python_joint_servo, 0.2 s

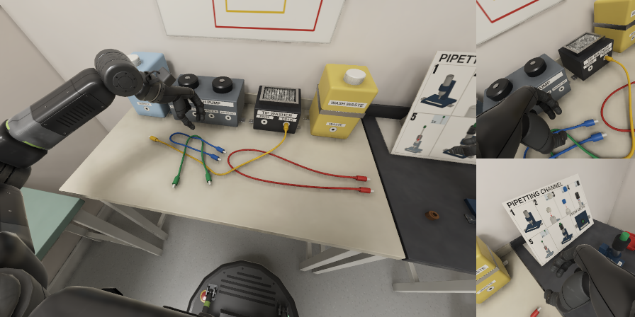R joints 110 93 -83 134 -115 78 -64, 439 -371 212, 49 42 -76, 52 -85 -13, 29, tips 15 25 124, 24 69 125, 6 69 125, -10 41 66, -22 39 60. L joints 74 63 -55 110 78 -67 36, 513 234 126, -8 -27 -96, -98 22 1, 28, tips 15 -25 124, 24 -69 125, 6 -68 125, -10 -40 66, -21 -39 60. Torso joints 208. Base. Head 12 46. Camera 133 16 485, 58 14 -80, 20 -98 -3
right.servo_j([1.919, 1.618, -1.446, 2.332, -2.004, 1.358, -1.110])
right.gripper.move(0.029)
right.move_thumb(0.015, 0.025, 0.124)
right.move_index(0.024, 0.069, 0.125)
right.move_middle(0.006, 0.069, 0.125)
right.move_ring(-0.010, 0.041, 0.066)
right.move_little(-0.022, 0.039, 0.060)
left.servo_j([1.294, 1.100, -0.968, 1.913, 1.369, -1.175, 0.629])
left.gripper.move(0.028)
left.move_thumb(0.015, -0.025, 0.124)
left.move_index(0.024, -0.069, 0.125)
left.move_middle(0.006, -0.068, 0.125)
left.move_ring(-0.010, -0.040, 0.066)
left.move_little(-0.021, -0.039, 0.060)
torso.move(0.208)
base.move(0.000, 0.000, 0.000)
head.move(0.201, 0.800)

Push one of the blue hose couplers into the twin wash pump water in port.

right.servo_j([1.920, 1.619, -1.445, 2.332, -2.002, 1.358, -1.111])
right.move_thumb(0.015, 0.024, 0.124)
right.move_index(0.024, 0.070, 0.125)
right.move_little(-0.021, 0.039, 0.059)
left.servo_j([1.353, 1.028, -1.069, 1.899, 1.347, -1.151, 0.503])
left.gripper.move(0.029)
